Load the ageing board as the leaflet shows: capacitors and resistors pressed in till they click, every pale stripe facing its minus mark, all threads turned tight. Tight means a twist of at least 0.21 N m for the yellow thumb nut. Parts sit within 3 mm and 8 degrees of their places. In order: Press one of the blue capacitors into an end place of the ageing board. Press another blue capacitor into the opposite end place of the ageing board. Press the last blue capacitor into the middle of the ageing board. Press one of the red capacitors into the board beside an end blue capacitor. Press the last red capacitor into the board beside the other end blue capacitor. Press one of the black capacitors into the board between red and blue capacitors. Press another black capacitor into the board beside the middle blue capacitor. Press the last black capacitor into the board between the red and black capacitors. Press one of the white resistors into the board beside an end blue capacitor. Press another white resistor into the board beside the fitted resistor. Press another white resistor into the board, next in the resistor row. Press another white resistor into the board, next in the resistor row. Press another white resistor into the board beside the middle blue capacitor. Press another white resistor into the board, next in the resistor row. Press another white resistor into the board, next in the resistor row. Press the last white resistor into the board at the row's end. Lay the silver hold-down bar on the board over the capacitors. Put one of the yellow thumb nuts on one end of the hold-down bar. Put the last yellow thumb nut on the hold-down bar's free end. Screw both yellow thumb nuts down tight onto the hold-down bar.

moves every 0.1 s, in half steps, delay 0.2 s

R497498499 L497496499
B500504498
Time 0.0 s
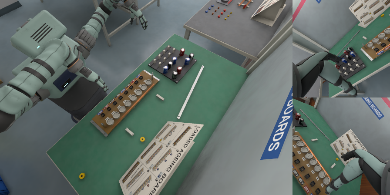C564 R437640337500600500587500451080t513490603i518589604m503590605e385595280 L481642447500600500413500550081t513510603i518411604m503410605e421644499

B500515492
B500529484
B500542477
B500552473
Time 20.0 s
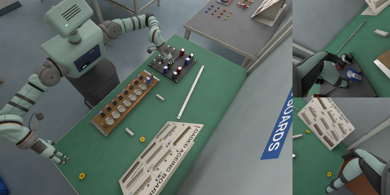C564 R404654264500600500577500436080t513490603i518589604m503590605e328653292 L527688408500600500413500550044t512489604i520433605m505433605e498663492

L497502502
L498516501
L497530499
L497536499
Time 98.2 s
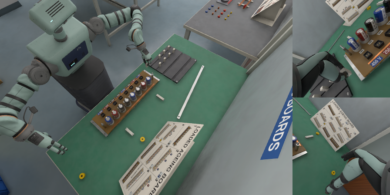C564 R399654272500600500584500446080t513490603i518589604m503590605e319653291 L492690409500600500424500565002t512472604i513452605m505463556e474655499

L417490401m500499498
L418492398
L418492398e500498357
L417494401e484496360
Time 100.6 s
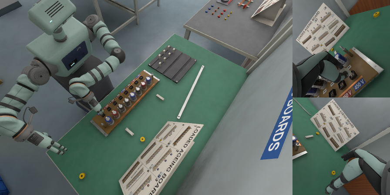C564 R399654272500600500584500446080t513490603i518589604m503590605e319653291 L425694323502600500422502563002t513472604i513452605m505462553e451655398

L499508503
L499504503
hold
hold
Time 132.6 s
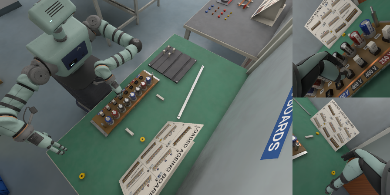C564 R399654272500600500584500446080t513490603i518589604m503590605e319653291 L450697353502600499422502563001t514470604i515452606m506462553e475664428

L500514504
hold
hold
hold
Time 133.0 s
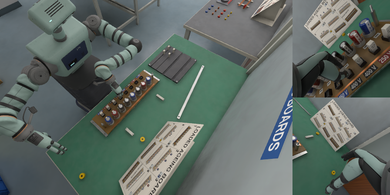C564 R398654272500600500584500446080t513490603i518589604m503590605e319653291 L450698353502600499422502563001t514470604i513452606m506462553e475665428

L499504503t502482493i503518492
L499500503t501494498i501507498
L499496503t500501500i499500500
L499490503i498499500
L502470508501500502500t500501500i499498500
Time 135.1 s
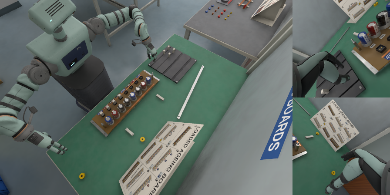C564 R399654272500600500584500446080t513490603i518589604m503590605e319653291 L505688423499600499423500563014t513479604i513442605m506463562e467655509

L574516599e478508522
L558520581e487520513
L538524555e496524504
L518514527e500516500
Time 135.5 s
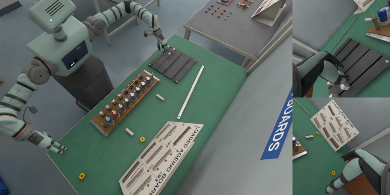C564 R399654272500600500584500446080t513490603i518589604m503590605e319653291 L523690445500600499423500563014t513479604i513442605m506463562e459652518

L503504510e504508496
hold
hold
hold
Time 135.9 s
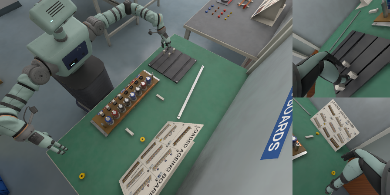C564 R399654272500600500584500446080t513490603i518589604m503590605e319653291 L529694453500600500422500563014t513479604i513442605m506463562e458655519

hold
hold
L496498500
hold
hold
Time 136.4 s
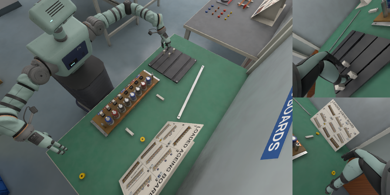C564 R399654272500600500584500446080t513490603i518589604m503590605e319653291 L529694453500600500422500563014t513479604i513442605m506463562e458655519

hold
L495510503
L493522504
L493526504
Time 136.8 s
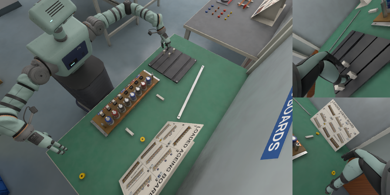C564 R399654272500600500584500446080t513490603i518589604m503590605e319653291 L528694453500600500422500563014t513479604i513442605m506463562e458655519

L495524503
L496516502
L498508501
L498502501
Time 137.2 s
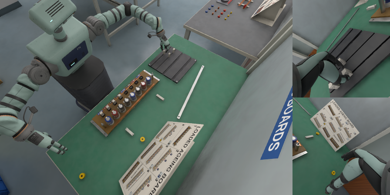C564 R399654272500600500584500446080t513490603i518589604m503590605e319653291 L527700453500600500422500563014t513479604i513442605m506463562e457658520

hold
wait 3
Lt500495500i500505500
hold
Lt500495500i500505500
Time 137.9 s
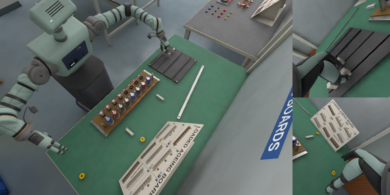C564 R399654272500600500584500446080t513490603i518589604m503590605e319653291 L527701453500600500422500563014t513479604i513442605m506463562e457659520

Lt500496500i500505500
Lt500496500i501505500
Lt500496500i501505500
Li501504500
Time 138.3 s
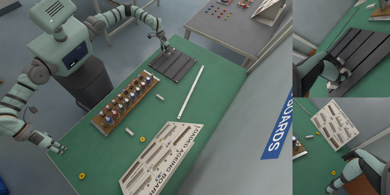C564 R399654272500600500584500446080t513490603i518589604m503590605e319653291 L527701453500600500422500563005t513473604i513449606m506463562e457659520

Lt500496498i500505498
Lt501491497i501509496m500500497
Lt501488496i502512495
L497486499t501488496i502511496
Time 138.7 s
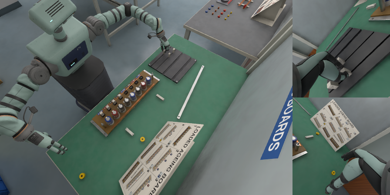C564 R399654272500600500584500446080t513490603i518589604m503590605e319653291 L527701453500600500422500563002t513472605i513451606m506463562e457659520

L493464495t501488496m500500497
L476452474
L453456445m500500497
L436464420e520480481
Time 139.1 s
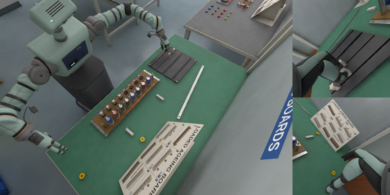C564 R399654272500600500584500446080t513490603i518589604m503590605e319653291 L526697451500600500422500563001t513471604i514452605m506463558e457657520

L428472409m500500497e529498472
L423480404500502500500e539514458
L422486402e546530448
L422486402m500499498e551538432
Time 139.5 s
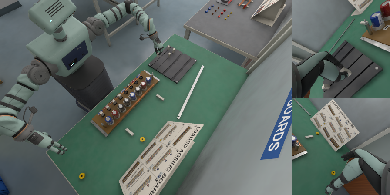C564 R399654272500600500584500446080t513490603i518589604m503590605e319653291 L513690434500600501422500563001t513471604i514452605m506463555e461651516

L422490402
L422492401
L422492401
L424494401
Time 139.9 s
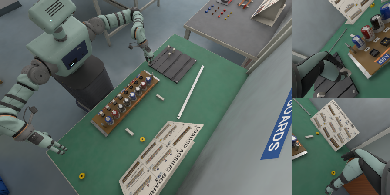C564 R399654272500600500584500446080t513490603i518589604m503590605e319653291 L496689412500600501423500563002t513471604i514452605m506462553e472658503

L422494402
L422496402e526512373
L422498402e514508370
L424500406e502502374
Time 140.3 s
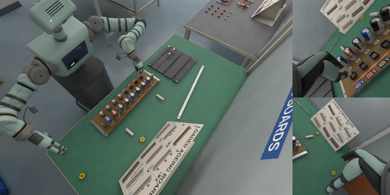C564 R399654272500600500584500446080t513490603i518589604m503590605e319653291 L479688390500600501423500564002t513471604i514452605m506462553e481661478

L427502411e492500381
L438510426
L455514446
L474512470
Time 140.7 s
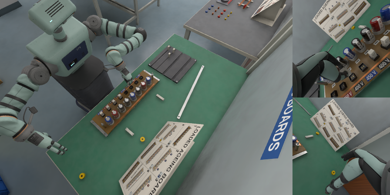C564 R398655272500600500584500446080t513490603i518589604m503590605e319653291 L463689369501600501423500564002t513471604i514452605m506462553e483661450

L488506490
hold
hold
hold
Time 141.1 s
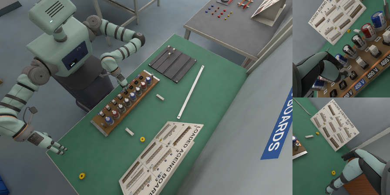C564 R399654272500600500584500446080t513490603i518589604m503590605e319653291 L458692363500600501423500564002t513471604i514452605m506462553e480662439

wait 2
L502496504
hold
L500496504
hold
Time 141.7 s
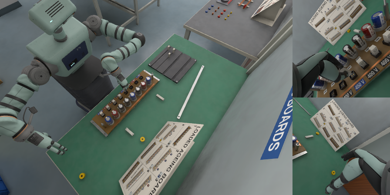C564 R399654272500600500584500446080t513490603i518589604m503590605e319653291 L458692363500600500423500564002t513471604i514452605m506462553e480662440

L499496503
hold
L499504503497500499500
L496514502496498497500
L496516502
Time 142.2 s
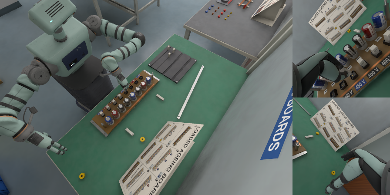C564 R399654272500600500584500446080t513490603i518589604m503590605e319653291 L459692363500600500423500564002t513471604i514452605m506462553e480662440

L499514503t503489497
L499510503
L499506503
L499504503
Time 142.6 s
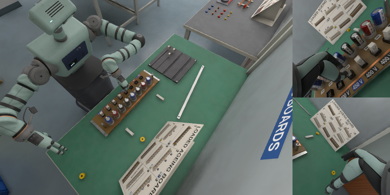C564 R399654272500600500584500446080t513490603i518589604m503590605e319653291 L458696363501600499422502563002t514471604i514452605m506462553e480665440

hold
hold
L500502504t501483493i503517493
Lt502478491i504522490
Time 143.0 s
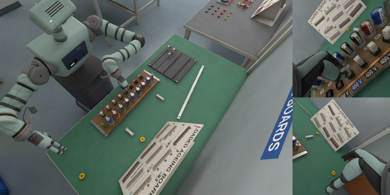C564 R398654272500600500584500446080t513490603i518589604m503590605e319653291 L458696363501600499422502563002t514471604i514452605m506462553e480666440

L497506504t502478490i504522489
L497510504i503523489
L500512504
L500512504
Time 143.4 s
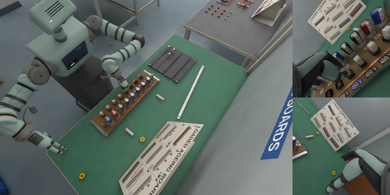C564 R398654272500600500584500446080t513490603i518589604m503590605e319653291 L458697363501600499422502563000t514470604i513452605m506462553e480666440

L499512503
hold
hold
L499502503t501484494i503518493
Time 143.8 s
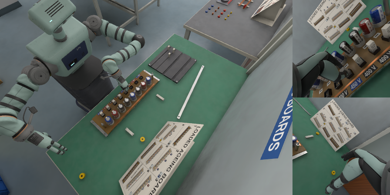C564 R398654272500600500584500446080t513490603i518589604m503590605e319653291 L458698363501600499422502563000t514470604i513452605m506462553e479667441

L501500502t500494498i501506498
L501496502t500501500i499500500
L498490501t499501500i496499500
L500472504501500502500t500501500i499498500
L509452513t500501499i499498499
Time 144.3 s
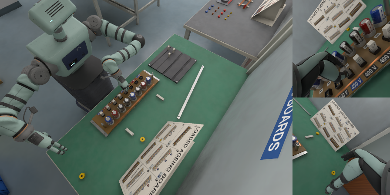C564 R399654272500600500584500446080t513490603i518589604m503590605e319653291 L458697363501600499422502563002t514471604i515451606m506462553e480666441

L535450539t500505500i500494499m500500501e514480542
L561460568t499506501i499493500m500499503e516494581
L578474584501500502500t499505501m500500504e512504606
L585484590m500501506
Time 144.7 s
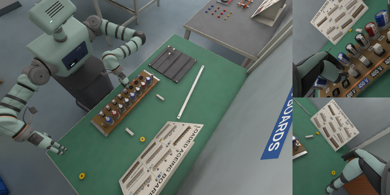C564 R398654272500600500584500446080t513490603i518589604m503590605e319653291 L462690366501600499422501563006t514474604i513448605m506462553e482662445

L588492592
L588496592t500501500m499500503
L588500592m499500502e476508605
L588500592502502499500e470506597
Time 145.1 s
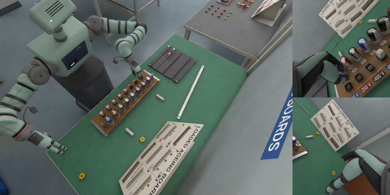C564 R399654272500600500584500446080t513490603i518589604m503590605e319653291 L480686385499600499423500563013t513478605i512442605m506463559e483662470

L587502593
L587504593m500500501
L587506591m500500501
L587506591
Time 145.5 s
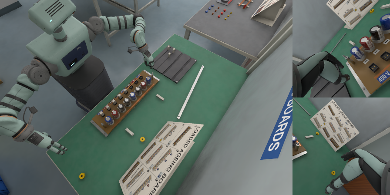C564 R399654272500600500584500446080t513490603i518589604m503590605e319653291 L500687405499600500423500564014t513479604i512442605m505463561e476662493

L586506591m500500501e475500539
L586508591
L583512586
L575514579
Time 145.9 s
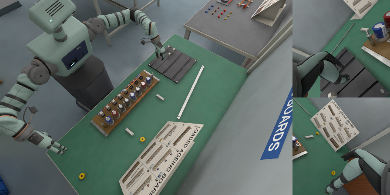C564 R399654272500600500584500446080t513490603i518589604m503590605e319653291 L519688425499600500423500564014t513479604i512442605m505463561e469659506

L558520563
L537522542501500497500
L517512521
L503502505
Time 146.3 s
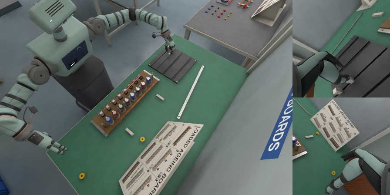C564 R399654272500600500584500446080t513490603i518589604m503590605e319653291 L536692442499600500423500564014t513479604i512442605m505463562e467661509

hold
hold
hold
hold
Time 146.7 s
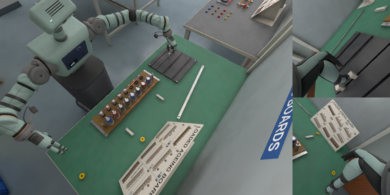C564 R399654272500600500584500446080t513490603i518589604m503590605e319653291 L538694445500600500423500564014t513479604i512442605m505463562e467662509

L497496499
L496496497
hold
hold
hold
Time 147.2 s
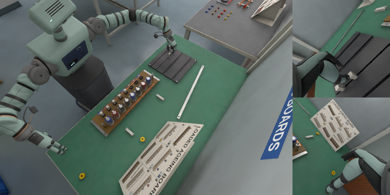C564 R399654272500600500584500446080t513490603i518589604m503590605e319653291 L538694444500600500423500564014t513479604i512442605m505463562e467662509

L494510505
L490524507
L492528506
L497524504
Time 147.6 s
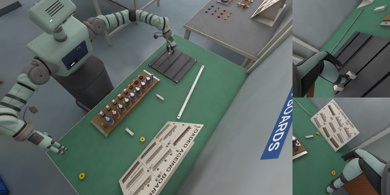C564 R399654272500600500584500446080t513490603i518589604m503590605e319653291 L538696445500600500423500564014t513479604i512442605m505463562e466662509

L499516503
L497508499
hold
L496500502
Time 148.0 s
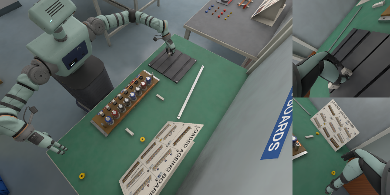C564 R399654272500600500584500446080t513490603i518589604m503590605e319653291 L537701445500600500423500564014t513479604i512442605m505463562e465665510

hold
hold
L498496501t500497500i500504500
Lt500495500i501506500
hold
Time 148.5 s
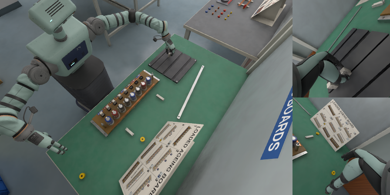C564 R399654272500600500584500446080t513490603i518589604m503590605e319653291 L537702445500600500423500564014t513479604i512442605m505463562e465665510

Lt500496500i501506500
Lt500496500i500506500
Lt500496500i500506500
Lt499495500i500505500
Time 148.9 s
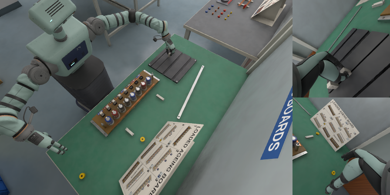C564 R399654272500600500584500446080t513490603i518589604m503590605e319653291 L537701445500600500423500564005t513474605i514449606m505463562e465665510

Lt500496499i501505498
Lt501492497i502509496m500500498
Lt501488495i502513494m500500497
L498494501i502512495
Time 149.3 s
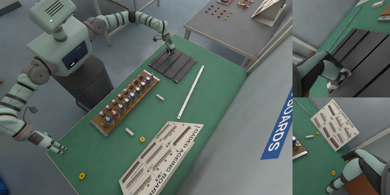C564 R399654272500600500584500446080t513490603i518589604m503590605e319653291 L537701445500600500423500564003t513472605i513451606m505463562e465665510

L495474498t501487496i502512496m500500497
L486454489
L462450463m500500497
L435456436e511486490
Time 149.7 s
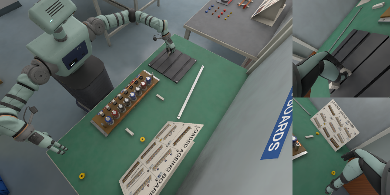C564 R399654272500600500584500446080t513490603i518589604m503590605e319653291 L536698444500600500423500564002t513472604i514452605m505463558e465664510

L421466421
L413476414t502488496m500500498
L411482410
L411486410
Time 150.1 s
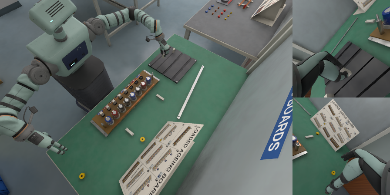C564 R399654272500600500584500446080t513490603i518589604m503590605e319653291 L522690430501600501423500564001t512471604i514452606m505463556e467660509

L409488411m500500498
L409490411
L411494410e538522414
L411494410e536522402
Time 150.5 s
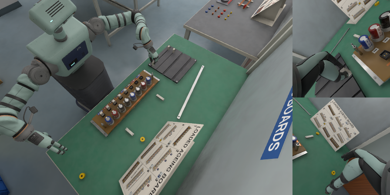C564 R399654272500600500584500446080t513490603i518589604m503590605e319653291 L503688410501600500423500564002t513472604i514452606m505463554e473660499

L411496410499500503500
L412498412
L413500416
L419504422
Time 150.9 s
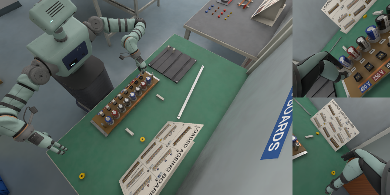C564 R399654272500600500584500446080t513490603i518589604m503590605e319653291 L483688390500600500423500564002t513472604i514452606m505463553e481663479

L437512440e497512417
L459516462e493520445
L479508484
hold
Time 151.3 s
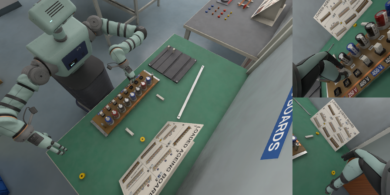C564 R398654272500600500584500446080t513490603i518589604m503590605e319653291 L468690374500600501423500564002t513472604i514452606m505463553e483663456

hold
L499498503
L499500503
L501508502499498498500
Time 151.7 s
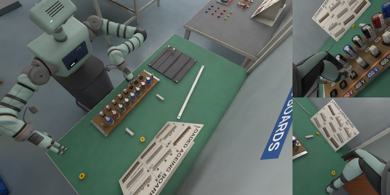C564 R399654272500600500584500446080t513490603i518589604m503590605e319653291 L466691373500600500423500564002t513472604i514452606m505463553e483664453

L501518502498498496500
L501518502498498496500
L501514502
L499510503
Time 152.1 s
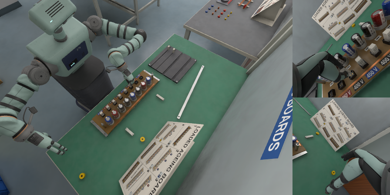C564 R399654272500600500584500446080t513490603i518589604m503590605e319653291 L467694373501600499422501563002t513472604i514452606m505463553e482666453

L499508503
hold
hold
hold
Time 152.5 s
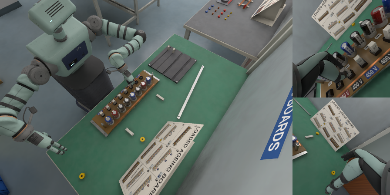C564 R398654272500600500584500446080t513490603i518589604m503590605e319653291 L467696373502600499422502563001t513471604i514452606m505463553e482668453

Lt503482493i503518492
L497504504t504477491i505523489
L497508504t504477490i504524488
L497510504
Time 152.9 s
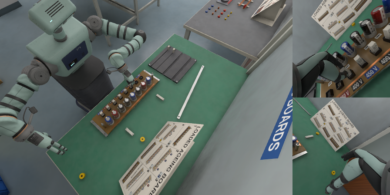C564 R398654272500600500584500446080t513490603i518589604m503590605e319653291 L467696373502600499422502563001t513471604i515452606m505463553e482668453

L497512504
L499514503
hold
hold
